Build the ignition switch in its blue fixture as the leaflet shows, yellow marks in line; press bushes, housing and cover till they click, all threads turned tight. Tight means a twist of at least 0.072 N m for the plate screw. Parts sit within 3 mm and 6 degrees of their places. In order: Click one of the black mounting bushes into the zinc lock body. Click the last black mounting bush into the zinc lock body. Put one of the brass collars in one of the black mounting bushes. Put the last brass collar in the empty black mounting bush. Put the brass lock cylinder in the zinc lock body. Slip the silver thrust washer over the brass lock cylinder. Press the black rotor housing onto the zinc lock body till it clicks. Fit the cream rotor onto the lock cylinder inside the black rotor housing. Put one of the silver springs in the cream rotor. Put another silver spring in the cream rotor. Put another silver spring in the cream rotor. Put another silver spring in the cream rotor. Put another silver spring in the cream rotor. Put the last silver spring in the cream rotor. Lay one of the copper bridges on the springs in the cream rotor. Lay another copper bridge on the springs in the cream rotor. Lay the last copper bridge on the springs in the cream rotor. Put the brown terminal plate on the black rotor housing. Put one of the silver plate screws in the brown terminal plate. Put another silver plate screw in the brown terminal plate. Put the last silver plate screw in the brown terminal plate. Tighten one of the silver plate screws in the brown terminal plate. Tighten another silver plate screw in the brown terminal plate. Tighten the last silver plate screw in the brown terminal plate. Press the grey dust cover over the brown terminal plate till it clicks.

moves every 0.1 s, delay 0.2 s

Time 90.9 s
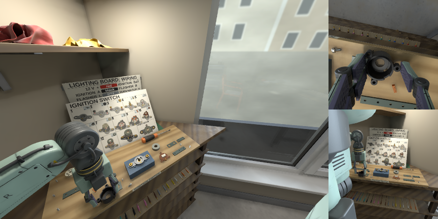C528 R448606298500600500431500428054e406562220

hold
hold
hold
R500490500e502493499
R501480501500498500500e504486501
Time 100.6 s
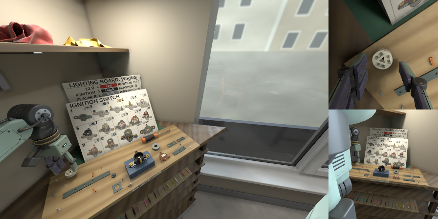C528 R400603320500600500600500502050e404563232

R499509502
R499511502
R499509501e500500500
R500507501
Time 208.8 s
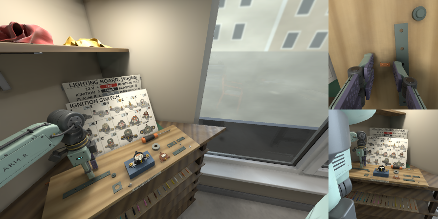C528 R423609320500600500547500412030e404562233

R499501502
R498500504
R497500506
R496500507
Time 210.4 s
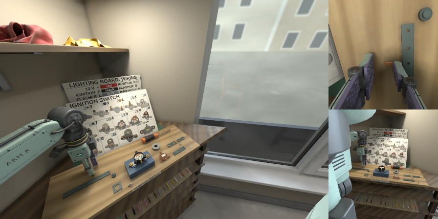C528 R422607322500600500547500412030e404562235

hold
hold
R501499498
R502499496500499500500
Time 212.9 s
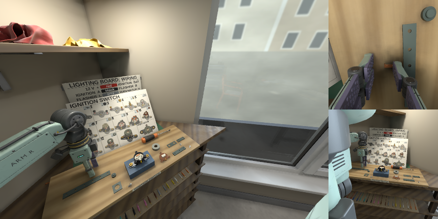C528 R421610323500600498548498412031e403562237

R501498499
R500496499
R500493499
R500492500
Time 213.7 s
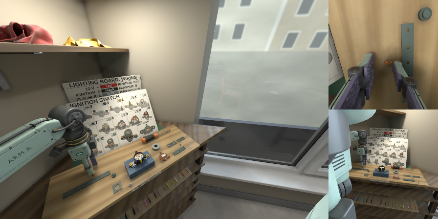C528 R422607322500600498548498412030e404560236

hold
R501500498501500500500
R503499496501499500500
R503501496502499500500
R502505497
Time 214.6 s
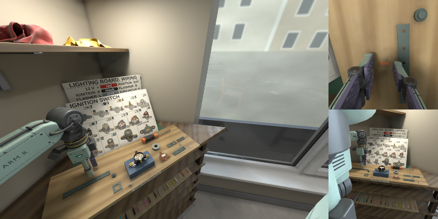C528 R423607321500600500549500413030e404561234

R499506500500500498500
R499507500
R499506500e500500499
R500504500
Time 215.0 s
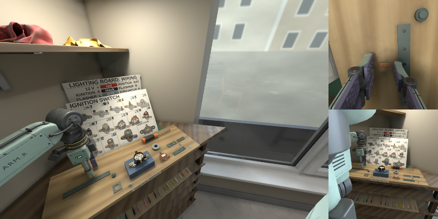C528 R422609321501600500549499413030e404562234

R500502501
R499501502
R498501505
R497500506
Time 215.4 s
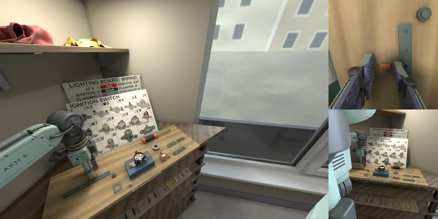C528 R422610321502600500549499413030e404563233

R497500506
hold
R500501500
R501500499
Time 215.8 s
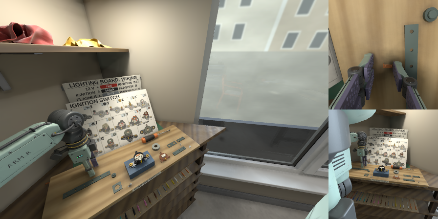C528 R421610323502600500549499413030e403563235

R501498499
R500495499
R500493499
R500492500
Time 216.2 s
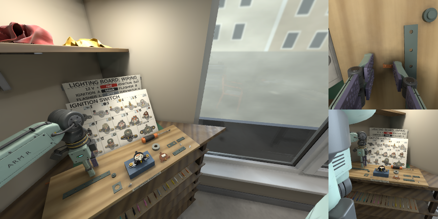C528 R421610323502600500549499413030e403563235

R500492500
R500494500
hold
R500500500
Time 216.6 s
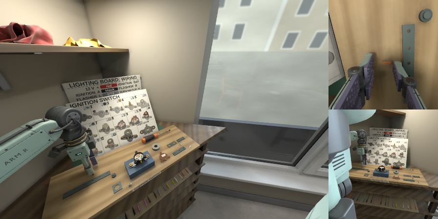C528 R421606323502600500549499413030e404562235

hold
R500500500500500500496
R500499497500501500500
R499498494500501501500
R499500493500501501500
R499502495500501501500
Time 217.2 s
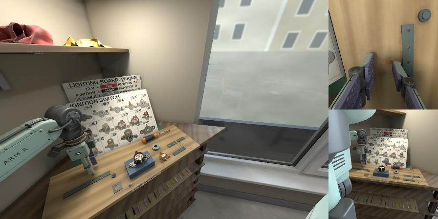C528 R421606322502600500548499412026e404561235

R500503498
hold
hold
hold
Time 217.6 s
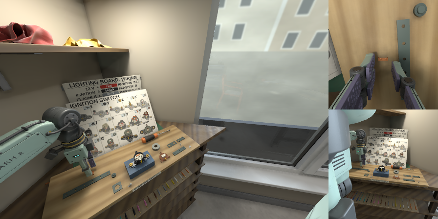C528 R421606320500600500547500412026e404562233

R500504499500500500497e501498499
R500509499
R500510499
R500509501
R500506501
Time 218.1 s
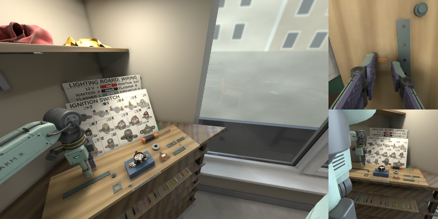C528 R421608320500600500547500412023e404561233

R500504500
hold
hold
R500500500500500500493
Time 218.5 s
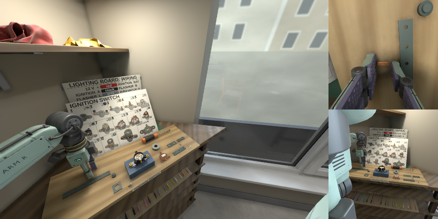C528 R421611320500600500547500412023e404563232

hold
hold
hold
hold
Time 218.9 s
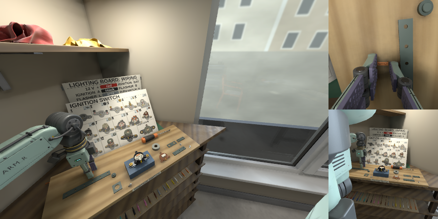C528 R421611320500600500547500412017e404563232

hold
R500491500
R502480500500499500500
R513470502500495500500e505480506
R526465504500490500500e508471510
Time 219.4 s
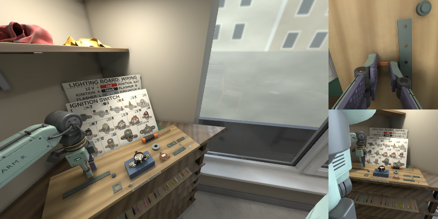C528 R421609320500600500547500412017e404563232

R542462506500485500500
R553465506500480500500
R559476507499478500500
R561488508499477499500e507485532
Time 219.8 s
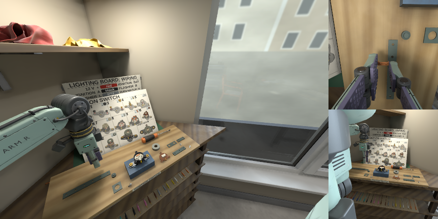C528 R434595322500600501561500421017e406553236

R560496508500477499500e503499538
R556500507500479499500e502504540
R547501506500482499500e503504536
R533502504500487499500e505499524
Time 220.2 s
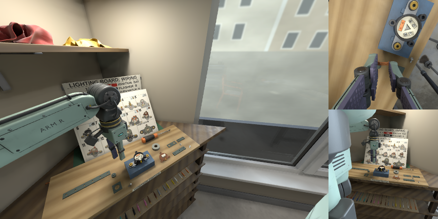C528 R458589325499600500583500444017e410545248

R518502502500493499500e504498512
Re501500503
hold
hold
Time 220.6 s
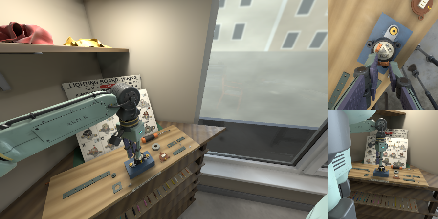C528 R470590326500600500591500458017e412545259

hold
R501504500501499500500
R501508500502499501500
R500511500
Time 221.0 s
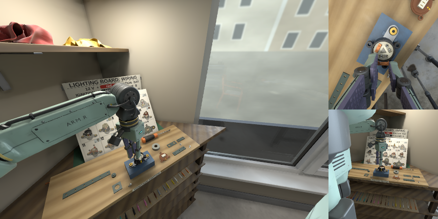C528 R470590326500600500591500458017e412545259

R499510500
R500507500
R500504500
hold
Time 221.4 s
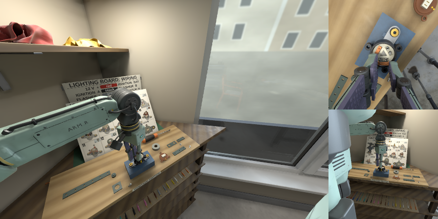C528 R470594326499600501591501458017e411546259

hold
hold
R500500500500500500503
hold
R500498500
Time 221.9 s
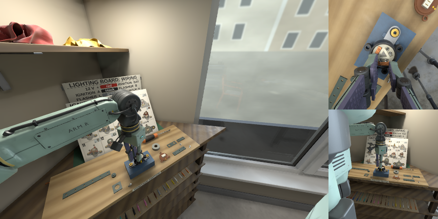C528 R470595326499600501591501458017e411547259

R500493500499500500500
R501490500499500499500
R501489500499500499500
R500490500
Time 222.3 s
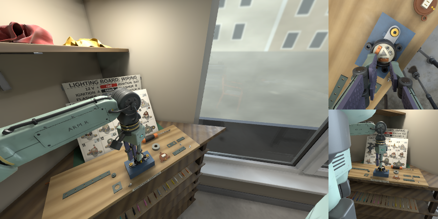C528 R470593326499600501591501458020e411547259

R499492500
R500495500
R500497500
hold
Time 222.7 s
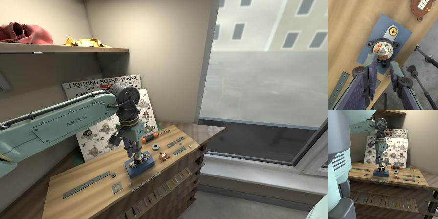C528 R470589326500600500591500458020e411546259

hold
hold
R487498497500490500535e500495487
R471496494500478500500e498493473
R452496490500465500500e493503463
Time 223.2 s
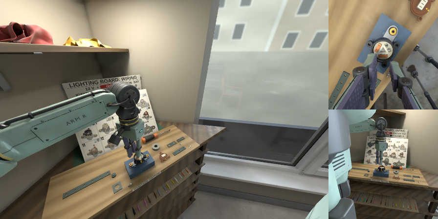C528 R470589326500600500591500458020e412545259

R439498488500455500500e491511459
R432500486500450500500e495507455
R431500485500448500500e502497456
R431500485499448501500e506492460
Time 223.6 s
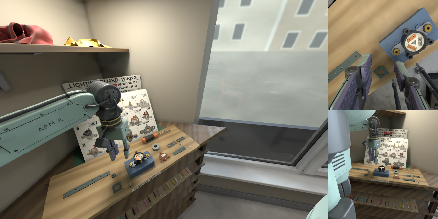C528 R453588323500600500600500501041e409546246

R432501486499449501500e508491468
R430504486500448501500e501505476
R431509486500449501500e498511482
R430521486500448500500e498511485
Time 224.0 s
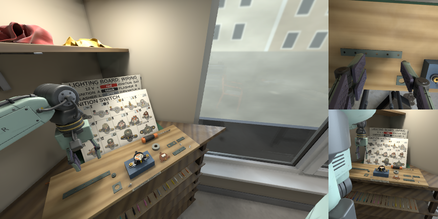C528 R425588317501600500573500568055e411544229

R432531486500450501500e499507488
R437537487500453501500e497510492
R445538489500459501500e496511496
R464532493500473501500
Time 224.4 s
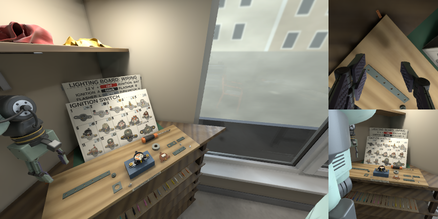C528 R397595311501600500509500600055e410549223

R482523497500486502500
R495511501
hold
hold
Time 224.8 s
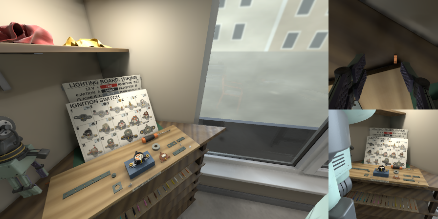C528 R380608307501600500468500595055e408553222

hold
R500505500
R500510500501500500500
R500513500
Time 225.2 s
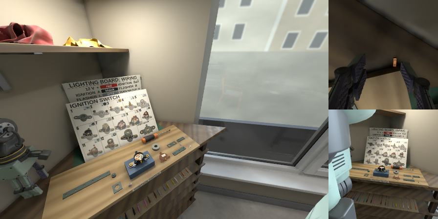C528 R380609308500600500467500594055e408554222

R501511500
R500509500
R500508500
R500505500
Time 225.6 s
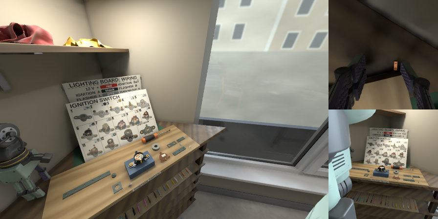C528 R380613308500600501467499594055e408556221

R500503499
R500501497500502500500
R500500495500505500500
R500500493500509500500e502498495
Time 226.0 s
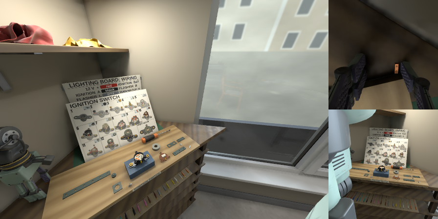C528 R380616307500600501467499594055e407557221

R500500493500511500500
R499500493500512500500
R499500493500512500500
R498500492500512499500
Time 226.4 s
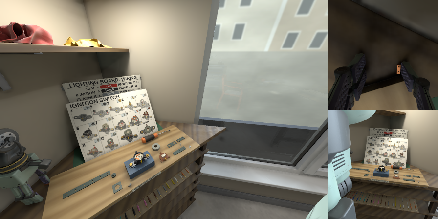C528 R380616305500600501478499597055e408557218

R498500493500512499500
R497500494500512500500
R498500494500512500500
R497500493499512500500
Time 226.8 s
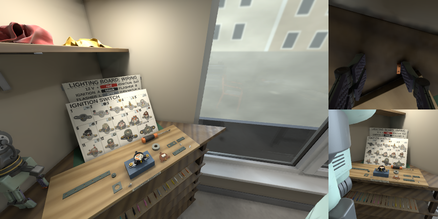C528 R379616302501600501497499600055e408559215

R497500493499511500500
R498500497500507500500
R499500500500503500500
R500499502
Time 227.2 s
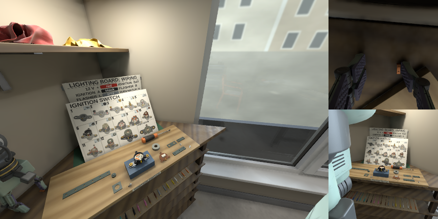C528 R378616299501600500512500599055e408561214

R500496502e501494502
R500490501
R500485500
R500484500
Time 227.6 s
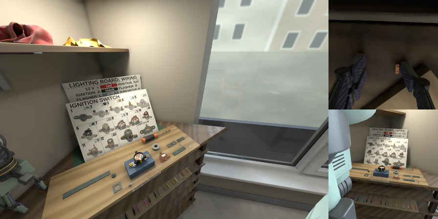C528 R378615300501600500515500599055e408560214

R501485500
R500491500
R500496500
R500500500
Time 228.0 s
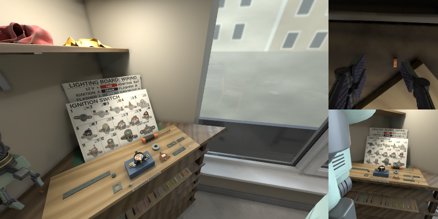C528 R378609300501600500514499599055e409557215

hold
R500499500500502500471
R500496501500509500500
R500492502500519500500e500499502
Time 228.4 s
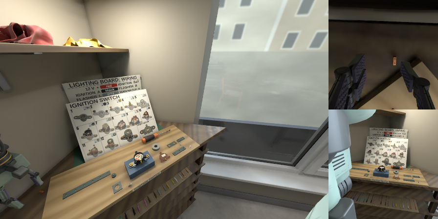C528 R378608300501600500515500599055e409557215

R501493503500531500500e499502502
R502496504500542500500e497506504
R502500504500547500500e496509504
R502500504500549501500e496510504
